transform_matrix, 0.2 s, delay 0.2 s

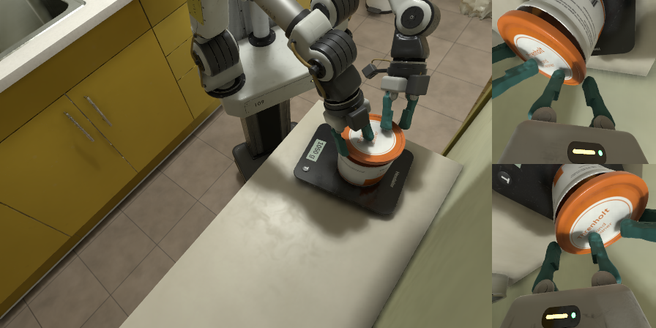R 474 -23 156, 35 17 -92, -8 99 15, 43. L 470 76 151, 51 -38 -77, 19 93 -33, 28. Camera 745 -293 674, -53 8 -84, 38 91 -15
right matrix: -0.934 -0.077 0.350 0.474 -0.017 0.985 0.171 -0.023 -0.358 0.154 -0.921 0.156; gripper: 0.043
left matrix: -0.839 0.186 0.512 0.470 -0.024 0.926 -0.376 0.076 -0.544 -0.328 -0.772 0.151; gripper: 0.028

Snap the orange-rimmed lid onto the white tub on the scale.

right matrix: -0.932 -0.079 0.355 0.473 -0.024 0.987 0.156 -0.023 -0.362 0.137 -0.922 0.143; gripper: 0.042
left matrix: -0.837 0.189 0.513 0.469 -0.037 0.917 -0.398 0.073 -0.546 -0.352 -0.761 0.136; gripper: 0.027
